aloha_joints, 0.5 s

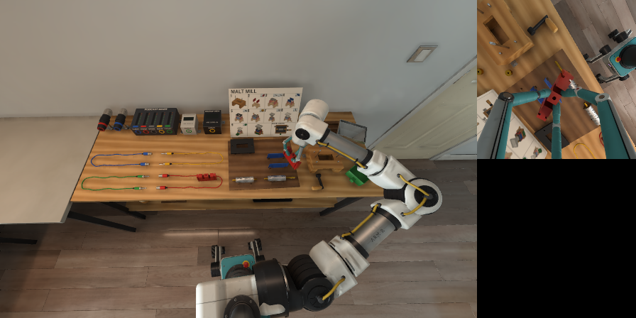R joints 130 62 -106 114 108 -97 -59, 537 -325 217, -1 -1 -100, -34 94 0, 21, tips 0 -18 200, 14 8 199, -14 8 199. Torso joints 253. Base. Camera 152 -17 978, 47 -6 -88, -13 -99 0
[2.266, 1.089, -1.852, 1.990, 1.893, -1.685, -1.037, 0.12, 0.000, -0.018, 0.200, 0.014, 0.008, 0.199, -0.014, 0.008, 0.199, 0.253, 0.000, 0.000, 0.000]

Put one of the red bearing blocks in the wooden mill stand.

[2.287, 1.198, -1.876, 1.742, 1.801, -1.794, -1.177, 0.03, 0.000, -0.003, 0.195, 0.001, -0.003, 0.194, -0.001, -0.004, 0.193, 0.253, 0.000, 0.000, 0.000]
